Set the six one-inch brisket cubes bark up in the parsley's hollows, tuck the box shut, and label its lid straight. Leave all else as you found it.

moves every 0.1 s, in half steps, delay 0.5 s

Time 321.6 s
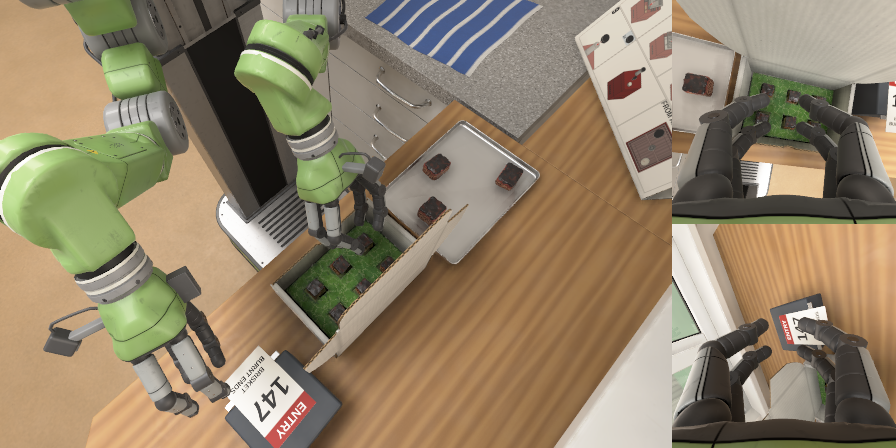C565 R455614255529579446463561570032t518476646i518524647m482524647r482476647e423614345 L503626306533585459444483419032t518524647i518476646m482476647r482523647e487611398

R574486578514478510500 L561468552469438526500
R565488569513480508500 L556472549473442524500
R555490557509484506500 L549474542476448522500
R535494539507490503500 L531482530483464514500
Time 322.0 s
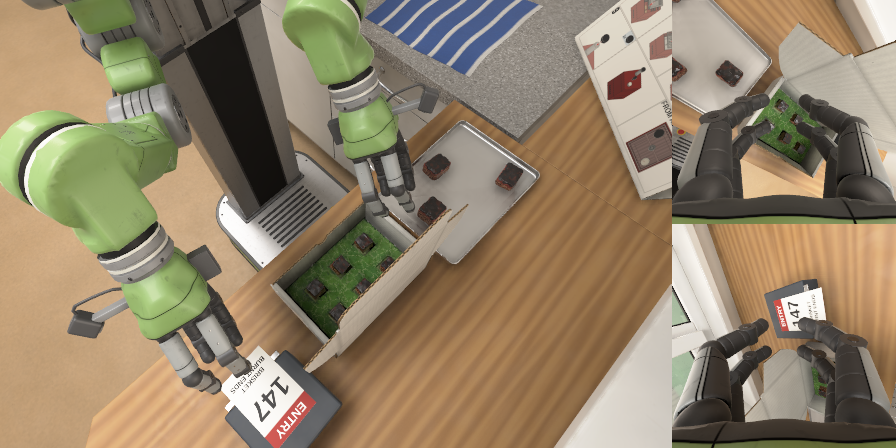C565 R463613262529582451457557570032t518476646i518524647m482524647r482476647e424612347 L517619316535582455489456411032t518524647i518476646m482476647r482524647e491614405

R520496525504494502500 L518488519490478510500
R508498511 L507494510495490503500
hold
L498500501
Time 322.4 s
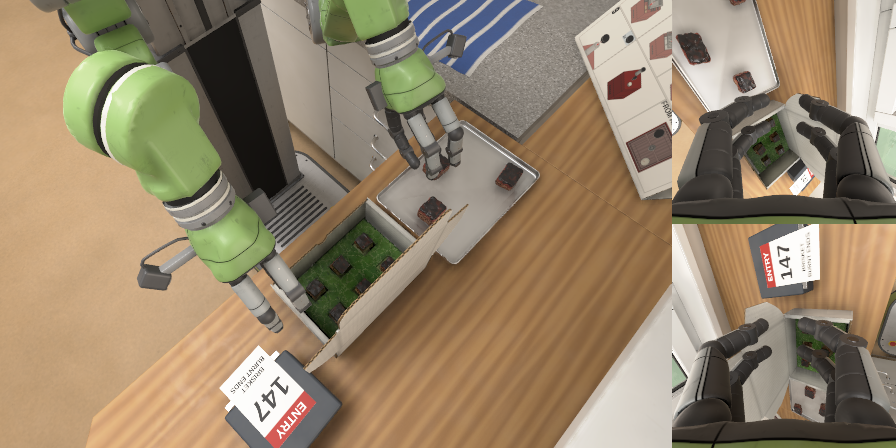C565 R478610278530588463443547567032t518476646i518524647m482524647r482476647e428606350 L530612327539580454536441428032t518524647i518476646m482476647r482524647e494616409

hold
hold
R500498503 B496494500
B488484500
